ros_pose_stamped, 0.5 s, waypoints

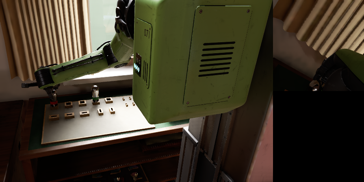R 316 -676 89, -5 -37 -93, -13 -92 38, 34, tips 15 22 124, 24 71 125, 6 71 126, -10 40 61. Base. Camera 268 370 569, -30 -85 -43, -95 32 3
pose: {position: {x: 0.3160, y: -0.6761, z: 0.0889}, orientation: {x: 0.979, y: -0.069, z: -0.013, w: 0.192}}
gripper: {position: 0.0338}
thumb: {thumb_x: 0.0150, thumb_y: 0.0222, thumb_z: 0.1244}
index: {index_x: 0.0235, index_y: 0.0708, index_z: 0.1254}
middle: {middle_x: 0.0060, middle_y: 0.0714, middle_z: 0.1256}
ring: {ring_x: -0.0099, ring_y: 0.0402, ring_z: 0.0605}
base: {forward: 0.0000, left: 0.0000, turn_left: 0.000}

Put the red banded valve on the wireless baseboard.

pose: {position: {x: 0.3175, y: -0.6756, z: 0.1190}, orientation: {x: 0.974, y: -0.073, z: -0.027, w: 0.215}}
gripper: {position: 0.0188}
thumb: {thumb_x: 0.0160, thumb_y: 0.0363, thumb_z: 0.1216}
index: {index_x: 0.0226, index_y: 0.0640, index_z: 0.1242}
middle: {middle_x: 0.0060, middle_y: 0.0640, middle_z: 0.1235}
ring: {ring_x: -0.0099, ring_y: 0.0412, ring_z: 0.0566}
base: {forward: 0.0003, left: 0.0000, turn_left: 0.000}
